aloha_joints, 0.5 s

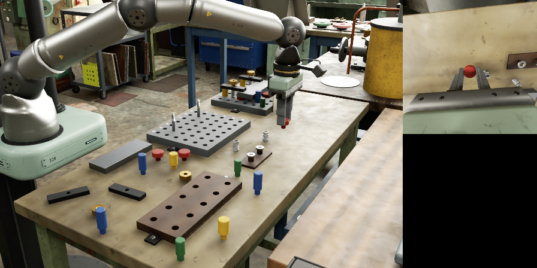R joints -22 57 18 51 -15 74 36, 644 337 55, 0 0 -100, 0 -100 0, 27. Torso joints 462. Base. Camera 1055 -666 483, -51 76 -40, 83 55 -2
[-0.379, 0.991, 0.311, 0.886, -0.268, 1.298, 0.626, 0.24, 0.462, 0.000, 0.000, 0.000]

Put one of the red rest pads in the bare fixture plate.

[-0.258, 0.643, 0.363, 1.494, -0.248, 1.052, 0.678, 0.15, 0.462, 0.000, 0.000, 0.000]
